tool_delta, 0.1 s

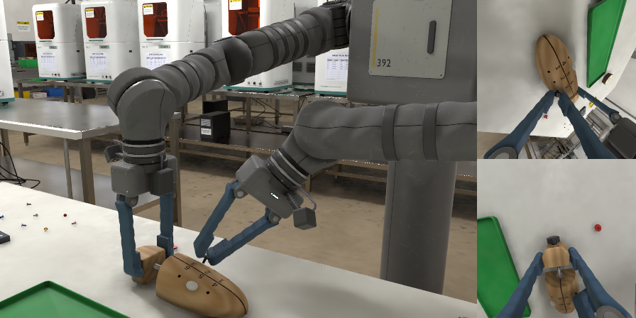R -143 326 668, -1 100 0, 58 0 82, 52. L -48 306 654, -67 74 3, -70 -63 -32, 11. Camera 1160, 0 24 97, 100 0 0

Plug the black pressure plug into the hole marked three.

R499500510500499500490 L501500503500500500489
